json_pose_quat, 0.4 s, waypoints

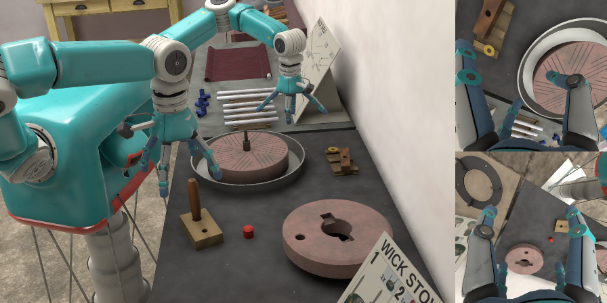R 356 -221 312, 0 0 -100, 0 100 0, 126, tips 0 -73 123, 72 0 123, 0 72 123, -72 0 123. L 434 390 152, 0 -1 -100, 5 -100 1, 55, tips 0 39 123, 96 0 108, 0 -29 123, -96 0 108. Base. Camera 727 -970 785, -30 83 -47, 95 30 -8
{"right": {"position": [0.356, -0.221, 0.312], "rotation": [0.001, 0.000, -1.000, 0.000], "gripper": 0.126, "thumb": [0.000, -0.073, 0.123], "index": [0.072, 0.000, 0.123], "middle": [0.000, 0.072, 0.123], "ring": [-0.072, 0.000, 0.123]}, "left": {"position": [0.434, 0.390, 0.152], "rotation": [0.006, 1.000, 0.024, -0.002], "gripper": 0.055, "thumb": [0.000, 0.039, 0.123], "index": [0.096, 0.000, 0.108], "middle": [0.000, -0.029, 0.123], "ring": [-0.096, 0.000, 0.108]}, "base": [0.000, 0.000, 0.000]}

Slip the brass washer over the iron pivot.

{"left": {"position": [0.515, 0.430, 0.120], "rotation": [0.000, 1.000, -0.005, 0.003], "gripper": 0.022, "thumb": [0.000, 0.020, 0.118], "index": [0.093, 0.000, 0.111], "middle": [0.000, -0.008, 0.115], "ring": [-0.093, 0.000, 0.111]}}
